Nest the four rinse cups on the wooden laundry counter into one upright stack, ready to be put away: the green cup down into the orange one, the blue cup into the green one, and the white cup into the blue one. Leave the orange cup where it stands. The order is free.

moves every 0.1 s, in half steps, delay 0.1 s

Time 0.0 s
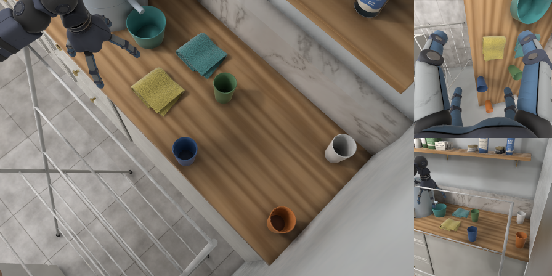C571 R441716380511599510599490493150t500414647i586500647m500586647r414500647e377675346

hold
Ri503500499r497500499
Ri511500495r489500495
Ri517500491r483500491
Ri519500489r481500489
Ri516500489r484500489
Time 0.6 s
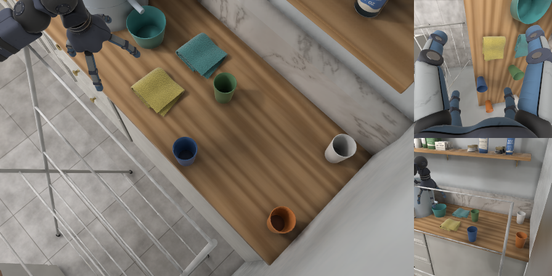C571 R441716380511599510599490493150t500414647i604500637m500586647r396500637e377675346

Ri512500491r488500491
Ri508500493r492500493
Ri505500496r495500496
hold
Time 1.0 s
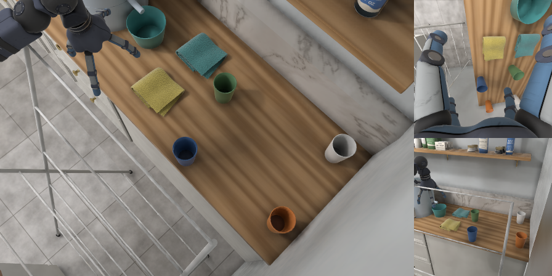C571 R441716380511599510599490493150t500414647i613500630m500586647r387500630e377675346

R510492499503502494500t500504500m500496500
R526482497508504483500t500507500m500493500
R539470491511506474500t500510500m500491500
R547462488513508470500t500510500m500490500
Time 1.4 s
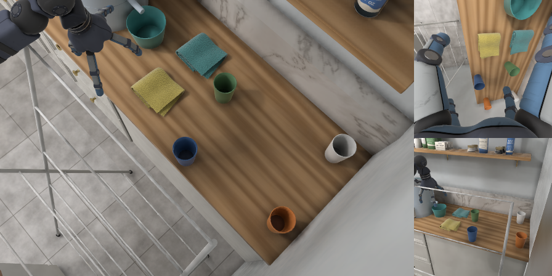C571 R446712379522597514597480490141t500422647i615500629m500578647r385500629e376677345

R551454486514510468500t500509500m500490500
R550452482514510466500t500507500m500489500
R547448476512508464500t500505500m500489500
R543444471512510464500t500505500m500489500
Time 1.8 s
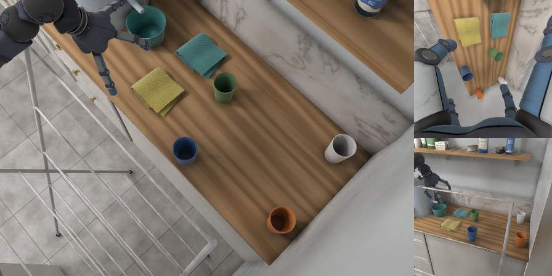C571 R458702375545587521589458480117t500432647i615500629m500565647r385500629e374679341

R538442465512510466500t500506500m500490500
R536440461512510464500t500507500m500496500
R531438458510510465500t500508500m500496500
R526436450508512465500t500499500m500499500
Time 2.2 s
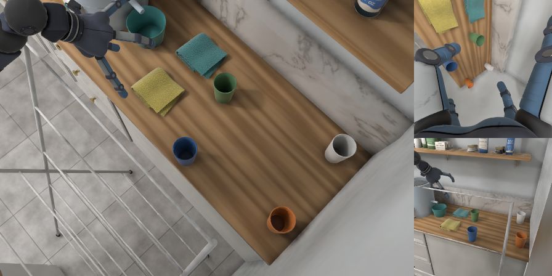C571 R466688367567570523574439470101t500440647i615500629m500557647r385500629e371682337

R524434445508512465500t500506500i497500502m500484498r503500502
R517434440508512463500t500498500i500500501m500499500r500500501
R510434434506512463500t500502500m500502500
R504434429504514465500t500501499m500502500
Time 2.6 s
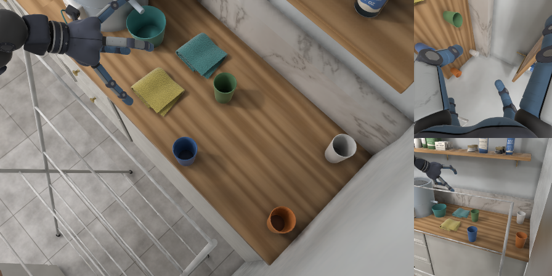C571 R470673355585549520553424461095t500441647i614500630m500552647r386500630e366685331

R499436424502514466500t500504500i501500499m500503500r499500499
R490440417500514464500t500503500
R483444409496516466500
R477450408494516468500
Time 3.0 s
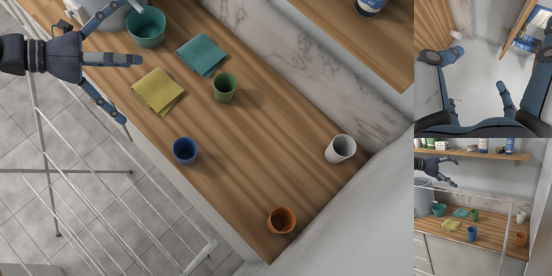C571 R468660337596526510528414457094t500445647i614500629m500555647r386500629e359689326

R470462405492518471500
R462476400489518475500
R456494403488518481500
R454514403486518488500
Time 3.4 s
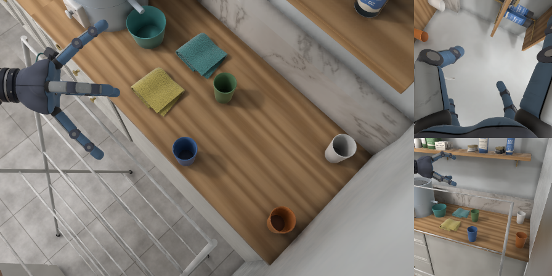C571 R461653316600509496507408462094t500445647i614500629m500555647r386500629e348692321

R451534409483516494500
R447544414482516500500
R445554424483514506500
R442564436483512510500
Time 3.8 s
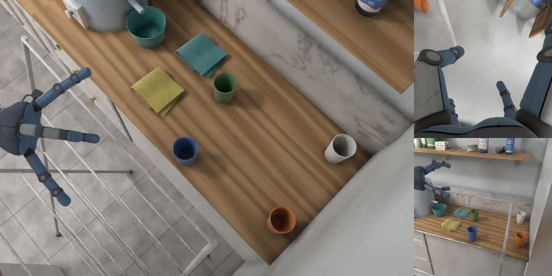C571 R449662298599507484503404473094t500445647i614500629m500555647r386500629e333694321

R441574449484510516500
R443584461483508524500
R448586472483506528500
R456588483484502532500
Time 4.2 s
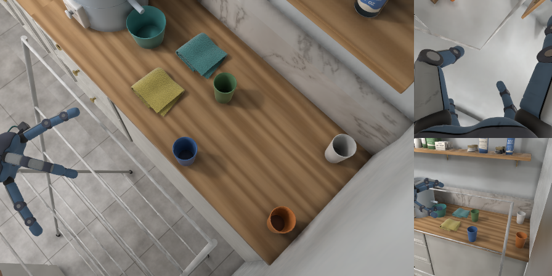C571 R437679289595520477517403485094t500445647i614500629m500555647r386500629e321693327

R465580492486500532500
R471566497489498527500
R482544502494498519500
hold
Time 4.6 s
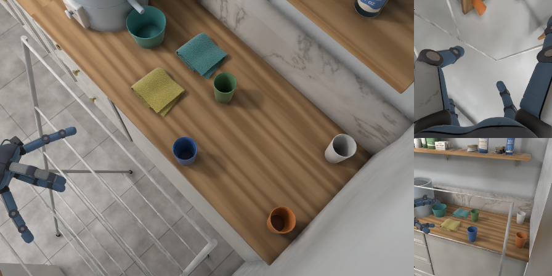C571 R431694288590536476535407493094t500445647i614500629m500555647r386500629e318693330

R500502500
hold
hold
B501496500
R500500500 B505486500
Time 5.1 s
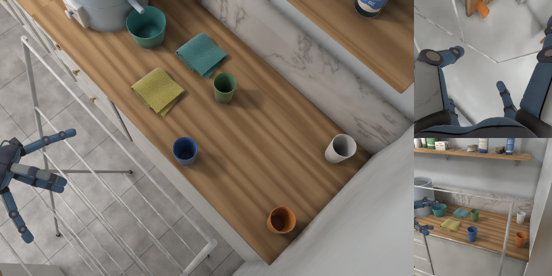C571 R431694288590536476536407493094t500445647i614500629m500555647r386500629e318693329

B511473500
B516460500
B519450499
B521445499
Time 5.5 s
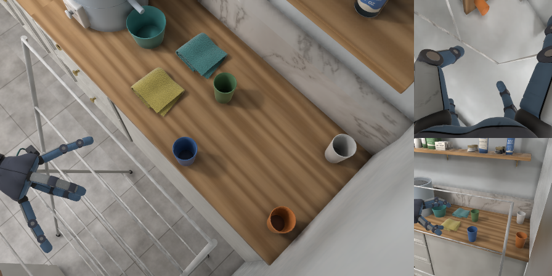C571 R446694281590536476536407493094t500445647i614500629m500555647r386500629e333693322

B522443499
B521445500
B518451500
B515461500
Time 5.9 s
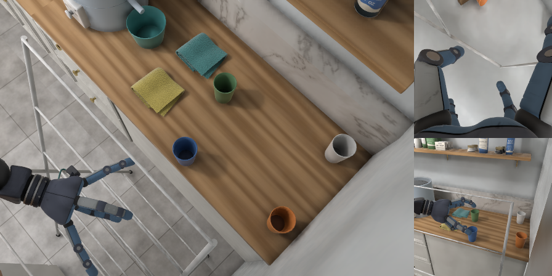C571 R468694270590536476536407493094t500445647i614500629m500555647r386500629e355693312

B510473500
B505487500
hold
hold
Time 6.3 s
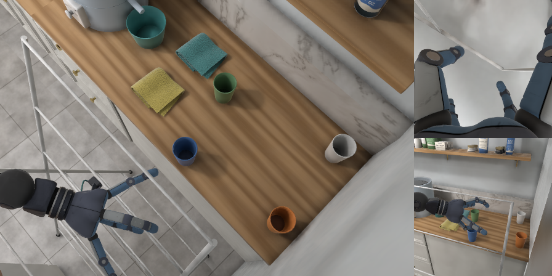C571 R475694266590536476536407493094t500445647i614500629m500555647r386500629e363693308

hold
hold
hold
R500502500
R500512500e500512500
